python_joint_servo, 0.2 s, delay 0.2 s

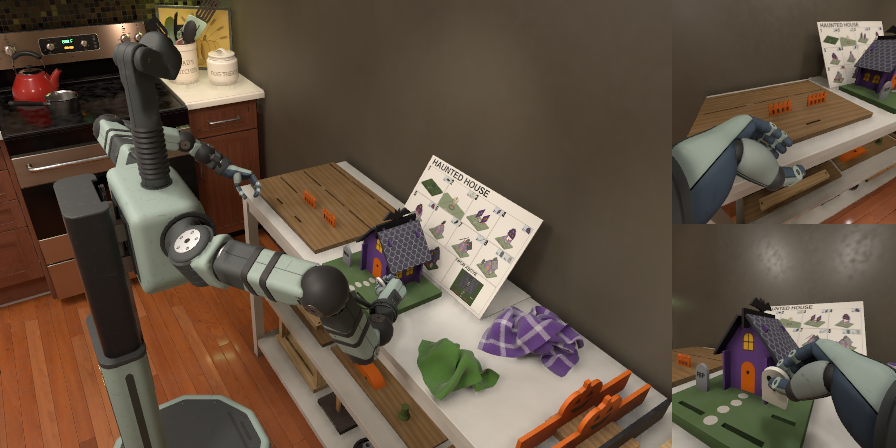R joints 117 61 0 99 -60 -13 -37, 499 -277 96, 24 84 -48, 90 0 44, 1, tips 13 35 104, 19 49 105, 4 48 104, -10 55 102. L joints 68 102 94 116 21 -21 -51, 405 329 80, 0 -71 -70, -100 0 0, 28, tips 12 -19 104, 18 -59 105, 4 -60 105, -10 -60 102. Torso joints 726. Base. Camera -160 -1091 943, 45 71 -54, 85 -52 3
right.servo_j([2.043, 1.069, 0.005, 1.723, -1.050, -0.232, -0.650])
right.gripper.move(0.001)
right.move_thumb(0.013, 0.035, 0.104)
right.move_index(0.019, 0.049, 0.105)
right.move_middle(0.004, 0.048, 0.104)
right.move_ring(-0.010, 0.055, 0.102)
left.servo_j([1.184, 1.775, 1.638, 2.031, 0.367, -0.369, -0.898])
left.gripper.move(0.028)
left.move_thumb(0.012, -0.019, 0.104)
left.move_index(0.018, -0.059, 0.105)
left.move_middle(0.004, -0.060, 0.105)
left.move_ring(-0.010, -0.060, 0.102)
torso.move(0.726)
base.move(0.000, 0.000, 0.000)

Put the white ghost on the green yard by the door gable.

right.servo_j([1.910, 1.074, 0.094, 1.613, -1.103, -0.262, -0.616])
right.gripper.move(0.000)
right.move_thumb(0.014, 0.050, 0.098)
right.move_index(0.018, 0.042, 0.103)
right.move_middle(0.004, 0.041, 0.101)
right.move_ring(-0.010, 0.056, 0.102)
left.servo_j([1.184, 1.776, 1.638, 2.032, 0.366, -0.369, -0.898])
left.move_middle(0.004, -0.059, 0.105)
